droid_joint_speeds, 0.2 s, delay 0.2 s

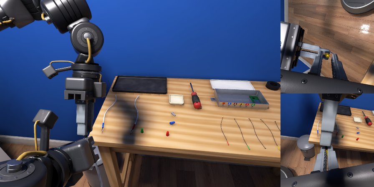R joints 92 4 -91 80 -35 12 -118, 549 197 188, 0 82 -58, 93 21 30, 5. L joints 114 47 -108 100 -55 35 -25, 541 220 212, 0 -57 -82, 0 82 -57, 22. Torso joints 659. Camera 721 -33 526, -12 78 -61, 99 13 -4

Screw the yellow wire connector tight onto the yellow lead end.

[0.18, -0.05, -0.28, -0.07, 0.29, 0.14, -1.02, 1.00, 0.00, -0.01, 0.00, -0.01, 0.00, 0.00, 0.00, 0.80, 0.000]
